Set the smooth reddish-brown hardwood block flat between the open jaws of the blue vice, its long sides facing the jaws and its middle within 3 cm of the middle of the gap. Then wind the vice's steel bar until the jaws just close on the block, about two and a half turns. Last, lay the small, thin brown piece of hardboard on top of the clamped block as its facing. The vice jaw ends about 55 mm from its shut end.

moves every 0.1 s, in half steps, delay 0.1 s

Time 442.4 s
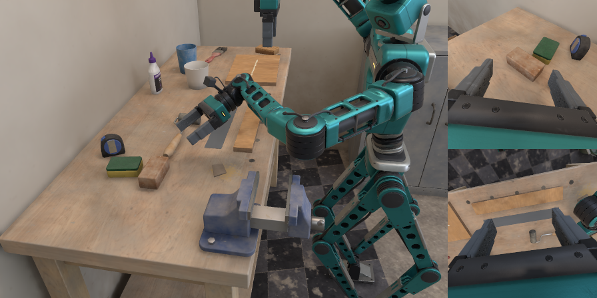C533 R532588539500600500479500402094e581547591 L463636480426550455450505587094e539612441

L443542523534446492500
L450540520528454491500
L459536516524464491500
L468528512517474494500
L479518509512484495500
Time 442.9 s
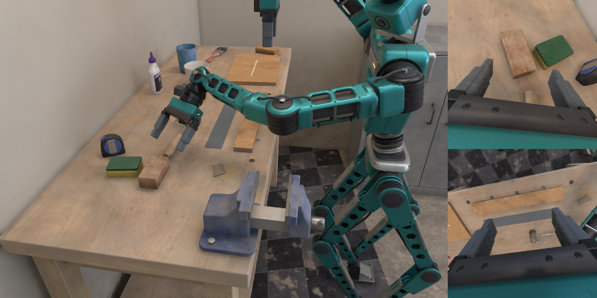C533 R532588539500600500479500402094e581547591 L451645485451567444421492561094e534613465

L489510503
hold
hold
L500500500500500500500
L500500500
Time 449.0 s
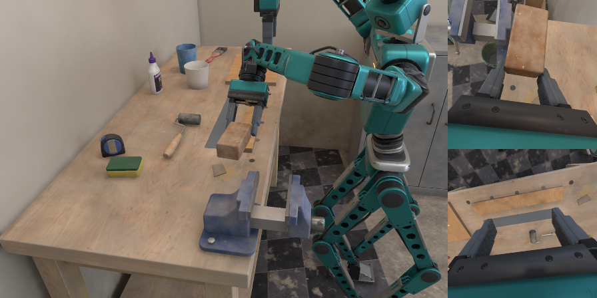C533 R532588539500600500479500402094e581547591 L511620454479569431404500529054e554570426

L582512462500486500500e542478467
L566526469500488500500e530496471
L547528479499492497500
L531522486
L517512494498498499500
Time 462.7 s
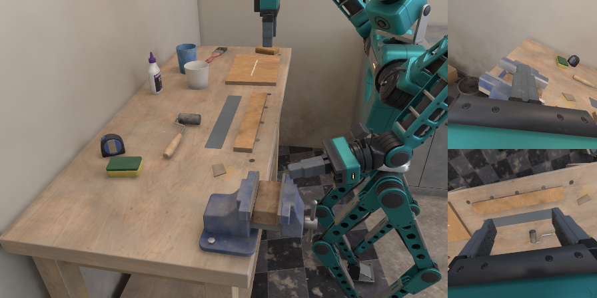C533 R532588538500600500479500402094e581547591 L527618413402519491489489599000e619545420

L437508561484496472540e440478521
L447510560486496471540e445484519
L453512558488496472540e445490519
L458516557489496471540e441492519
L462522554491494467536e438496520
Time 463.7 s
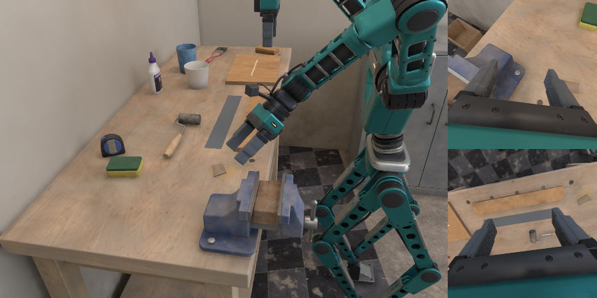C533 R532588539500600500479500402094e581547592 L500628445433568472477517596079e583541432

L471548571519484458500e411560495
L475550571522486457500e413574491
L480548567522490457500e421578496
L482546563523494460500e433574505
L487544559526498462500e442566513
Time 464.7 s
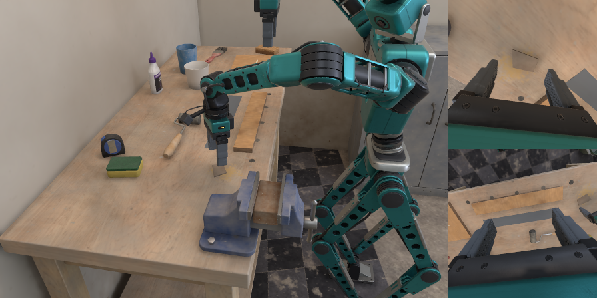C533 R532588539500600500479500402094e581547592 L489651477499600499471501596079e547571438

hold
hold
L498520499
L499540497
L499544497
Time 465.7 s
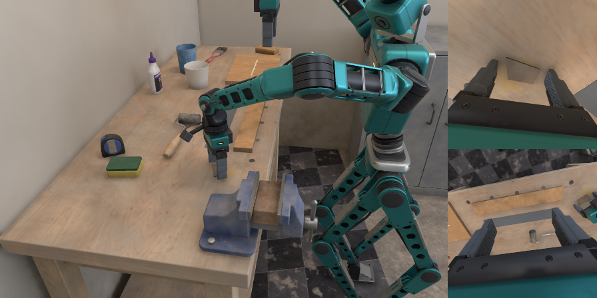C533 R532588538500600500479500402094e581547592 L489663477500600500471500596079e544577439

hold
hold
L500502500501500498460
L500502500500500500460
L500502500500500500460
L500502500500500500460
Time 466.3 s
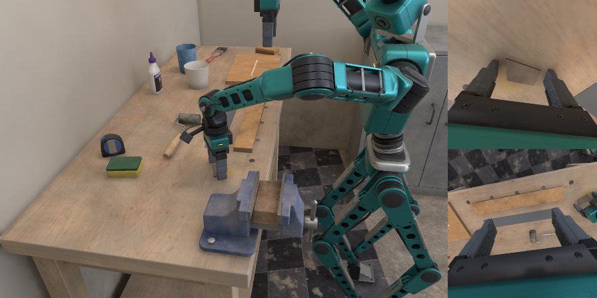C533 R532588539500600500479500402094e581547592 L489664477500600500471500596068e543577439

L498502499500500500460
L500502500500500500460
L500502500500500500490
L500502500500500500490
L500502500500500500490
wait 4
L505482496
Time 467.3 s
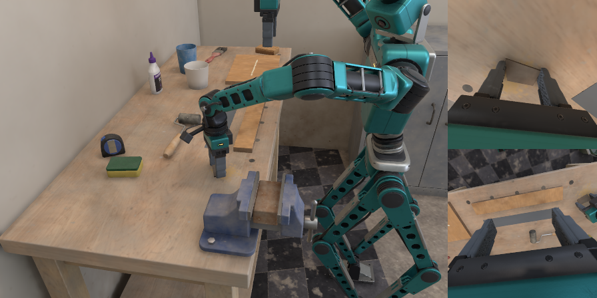C533 R532588539500600500479500402094e581547592 L489664477500600500471500596055e543577439

L510462490
L518442473500506500500
L524430454501512498500
L530428439501514498500
L533428434500514500500
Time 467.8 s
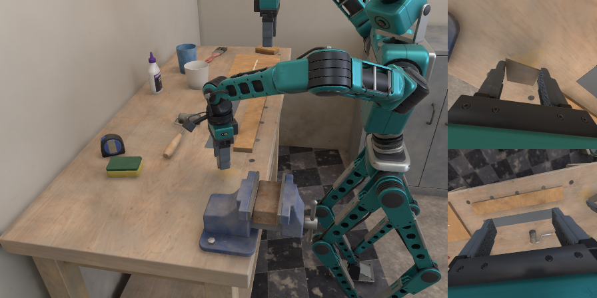C533 R532588538500600500479500402094e581547592 L494648467500600500477500597055e553571428

L533428434498514499500
L533430431498514499500
L535436428498514499500
L538442422499516497500
L541454417499516497500
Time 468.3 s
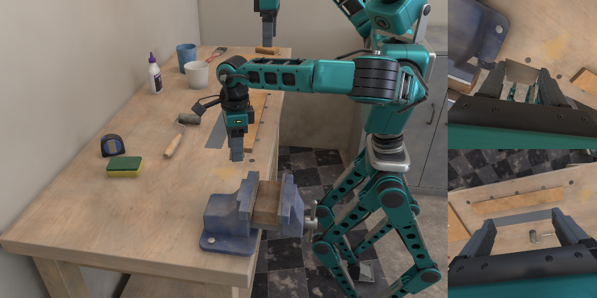C533 R532588538500600500479500402094e581547592 L503631450500600500490500599055e566570415

L542466411498516499500
L543480409498516499500
L543494409498516499500
L539506421498512499500
L532512433498510499500
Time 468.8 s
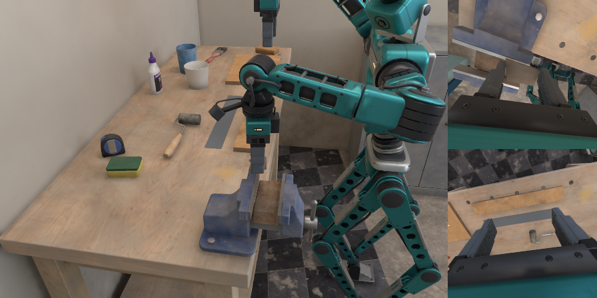C533 R532588538500600500479500402094e581547592 L516625424500600501506499600055e584586399

L523512451498508499500
L515510470
L507506483498502499500
hold
hold
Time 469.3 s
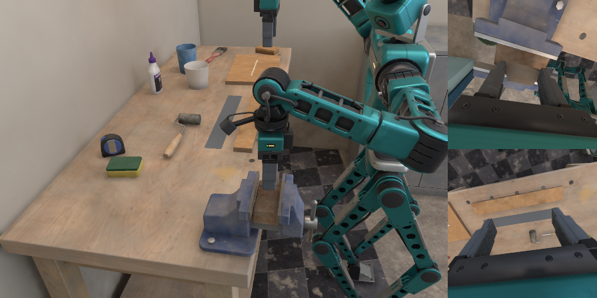C533 R532588538500600500479500402094e581547592 L520627417500600500510500600055e587595397

hold
L498518499500498500500
L497536501500496500500
L497542501
L498538499
L500530500
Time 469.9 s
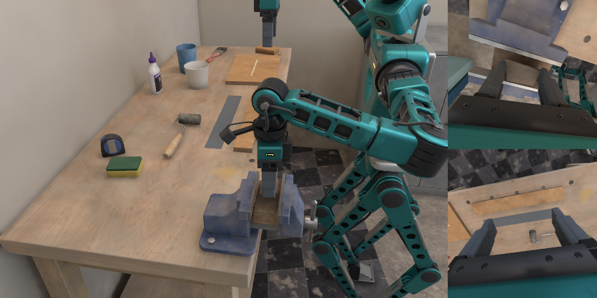C533 R532588538500600500479500402094e581547592 L519633417500600500508500600055e587598396

L500522500
L500512500
L500506500500500500512
hold
hold
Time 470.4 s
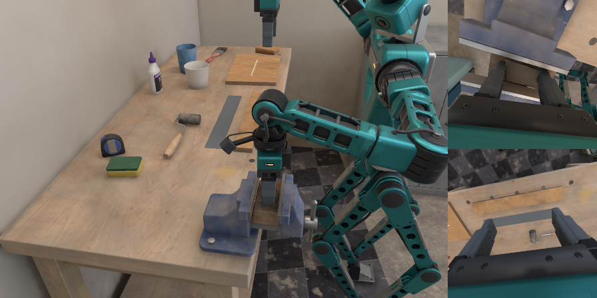C533 R532588539500600500479500402094e581547592 L519638417500600500508500600055e588600396

hold
hold
hold
L501486503
L501468503500500500527
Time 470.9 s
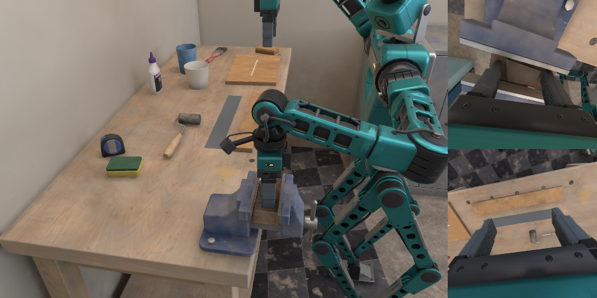C533 R532588538500600500479500402094e581547592 L519637417500600500508500600067e588600396

L500448500
L498434499
L500426500
L500422500
L500428500
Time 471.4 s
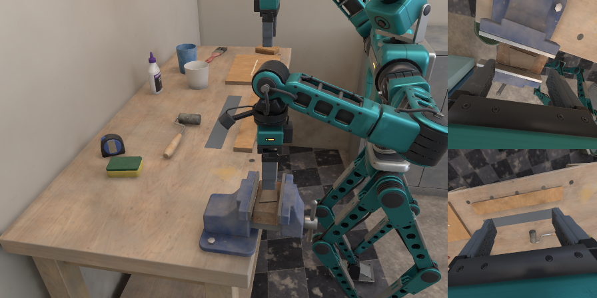C533 R532588539500600500479500402094e581547592 L519619417500600500508500600094e586588398

L500442500
L500460500
L500474500
L500488500
L500496500
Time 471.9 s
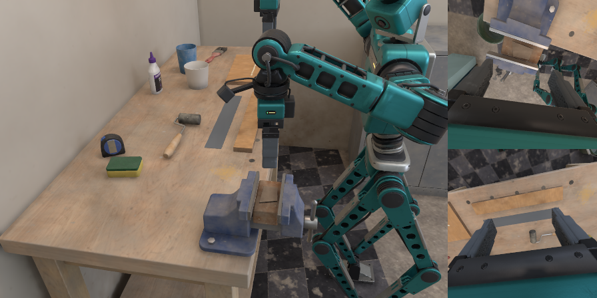C533 R532588539500600500479500402094e581547592 L519609417500600500508500600094e586582400

hold
hold
hold
hold
hold
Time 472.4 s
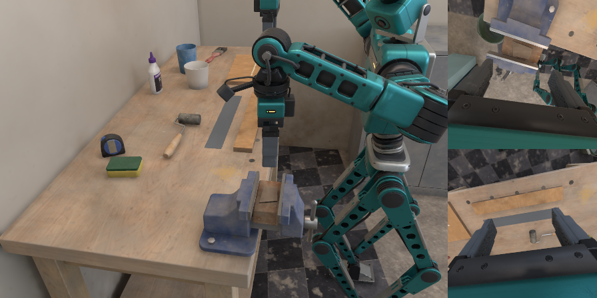C533 R532588538500600500479500402094e581547592 L519609417500600500508500600094e586581400

hold
hold
hold
hold
hold
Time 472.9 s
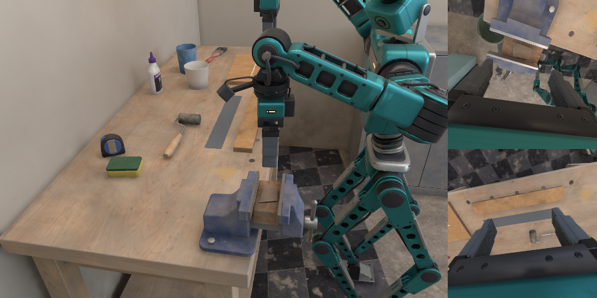C533 R532588538500600500479500402094e581547592 L519609417500600500508500600094e586581400

done
